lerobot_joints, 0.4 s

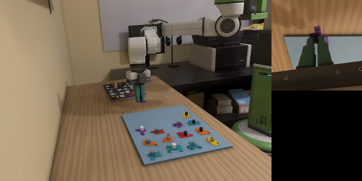R joints 52 89 -98 115 86 -83 -24, 824 -18 69, 0 1 -100, -100 4 0, 11. Torso joints 393. Base. Camera 1226 793 404, -41 -86 -32, -89 45 -6
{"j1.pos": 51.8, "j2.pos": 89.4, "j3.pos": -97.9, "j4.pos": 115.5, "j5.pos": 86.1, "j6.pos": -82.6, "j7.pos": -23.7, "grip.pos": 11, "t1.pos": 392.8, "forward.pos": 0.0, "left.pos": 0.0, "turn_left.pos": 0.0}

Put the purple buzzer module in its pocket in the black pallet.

{"j1.pos": 63.6, "j2.pos": 90.9, "j3.pos": -98.6, "j4.pos": 117.0, "j5.pos": 87.0, "j6.pos": -82.0, "j7.pos": -32.0, "grip.pos": 7, "t1.pos": 390.0, "forward.pos": 0.0, "left.pos": 0.0, "turn_left.pos": 0.0}
